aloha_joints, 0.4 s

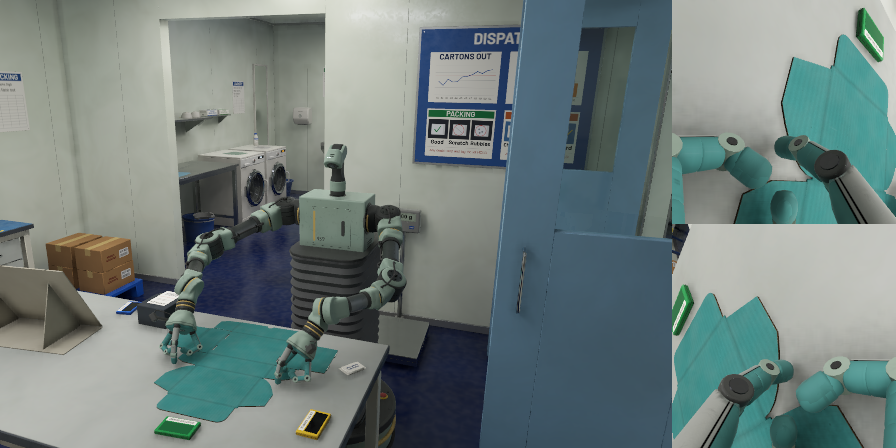R joints 74 35 -85 59 -120 40 4, 775 -268 822, 69 20 -69, -66 -19 -72, 10, tips 0 0 147, 16 9 108, -17 9 108. L joints 66 18 -65 57 -135 51 -9, 769 76 822, 63 -38 -68, 58 -35 73, 9, tips 0 0 146, 16 -9 108, -16 -9 108. Torso joints 302. Base. Camera 1906 612 1619, -92 -30 -26, -32 95 1
[1.157, 0.308, -1.138, 1.003, -2.361, 0.898, -0.153, 0.06, 0.000, 0.000, 0.146, 0.016, -0.009, 0.108, -0.016, -0.009, 0.108, 1.295, 0.610, -1.481, 1.032, -2.095, 0.692, 0.077, 0.07, 0.000, 0.000, 0.147, 0.016, 0.009, 0.108, -0.017, 0.009, 0.108, 0.302, 0.000, 0.000, 0.000]

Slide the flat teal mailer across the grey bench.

[1.142, 0.300, -1.136, 0.981, -2.355, 0.875, -0.163, 0.07, 0.000, 0.000, 0.146, 0.016, -0.009, 0.108, -0.016, -0.009, 0.108, 1.277, 0.601, -1.477, 1.014, -2.092, 0.673, 0.072, 0.07, 0.000, 0.000, 0.147, 0.017, 0.009, 0.109, -0.017, 0.009, 0.108, 0.302, 0.000, 0.000, 0.000]
